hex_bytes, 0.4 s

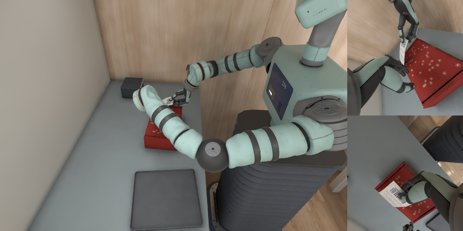R 3 575 764, -88 46 9, 46 89 -4, 0, tips 13 34 104, 18 43 104, 3 42 105. L -75 581 646, -8 100 1, -9 0 -100, 29, tips 12 -19 105, 18 -60 105, 4 -61 105. Base. Camera 720, 1 66 75, 100 -2 0

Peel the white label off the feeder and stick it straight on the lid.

64796382C7CA81480CFEB8008008008008008008008008007BE4C28EF8047EC821A3C800800800800800800800800800800800800
